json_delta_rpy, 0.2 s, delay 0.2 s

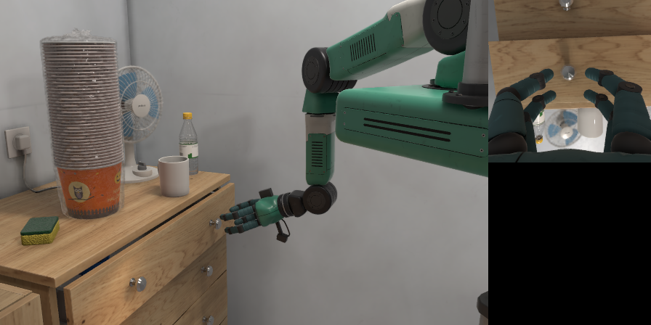R 644 91 60, 74 57 -36, -61 80 1, 43, tips 18 -30 147, 18 30 147, -18 30 147, -18 -30 147. Camera -362 634 496, 84 -49 -24, -50 -87 0

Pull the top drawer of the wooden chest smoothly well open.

{}
